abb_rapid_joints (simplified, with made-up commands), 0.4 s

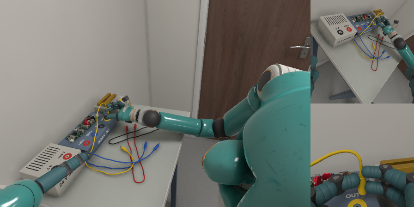R joints 25 26 -9 96 -28 -33 144, 652 -329 100, 99 -16 -5, -16 -99 1, 3, tips 0 -11 130, 12 7 131, -12 10 131. L joints 47 59 -3 114 -81 79 -74, 460 172 279, 32 -74 -59, -65 -63 43, 126, tips 0 75 145, 12 -74 147, -12 -74 147. Torso joints 480. Base. Camera 202 327 574, 27 -82 -51, -96 -29 -3
T_ROB_R: MoveAbsJ [25.0,26.5,-8.8,95.7,-28.5,-33.0,144.2], v10, fine, tool0;
T_ROB_R: g_MoveTo 2.7;
T_ROB_R: Set_thumb [0.0,-11.1,130.1];
T_ROB_R: Set_index [11.5,7.3,131.2];
T_ROB_R: Set_middle [-11.5,10.2,130.9];
T_ROB_L: MoveAbsJ [46.6,59.4,-2.7,114.4,-81.4,79.2,-73.6], v10, fine, tool0;
T_ROB_L: g_MoveTo 126.1;
T_ROB_L: Set_thumb [0.0,75.1,145.4];
T_ROB_L: Set_index [11.5,-74.1,146.5];
T_ROB_L: Set_middle [-11.5,-74.1,146.5];
Set_torso [480.3];
Set_base [0.0,0.0,0.0];

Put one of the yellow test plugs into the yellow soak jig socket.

T_ROB_R: MoveAbsJ [25.0,25.5,-8.9,95.4,-29.4,-32.9,144.1], v10, fine, tool0;
T_ROB_R: g_MoveTo 0.0;
T_ROB_R: Set_thumb [0.0,11.6,111.5];
T_ROB_R: Set_index [11.5,-10.9,117.5];
T_ROB_R: Set_middle [-11.5,-10.8,117.4];
Set_base [-0.1,0.0,0.0];
